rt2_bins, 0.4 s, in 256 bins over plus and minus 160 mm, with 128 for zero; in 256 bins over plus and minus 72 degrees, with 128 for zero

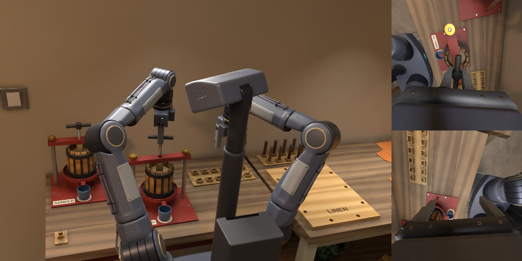R 330 -156 262, 0 0 -100, -96 -29 0, 110. L 430 66 284, 0 0 -100, 96 -28 0, 21. Base. Camera -809 387 988, 83 -30 -46, -31 -95 7

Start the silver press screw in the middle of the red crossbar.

0 128 128 128 128 128 128 0 128 128 121 128 128 128 254 128 128 128
